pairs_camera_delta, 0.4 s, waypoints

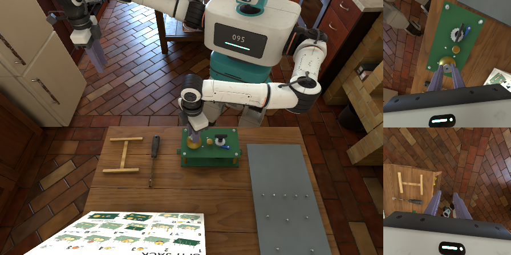R -355 -246 823, 3 56 83, 2 -83 56, 40. L 8 34 793, 3 56 83, 45 73 -51, 25. Base. Camera 812, -3 -56 -83

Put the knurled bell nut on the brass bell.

R: position x=+0 y=+0 z=+0 | L: position x=+0 y=+1 z=+1 rotation rx=+0.1 ry=+1.4 rz=+1.9 grip=+13
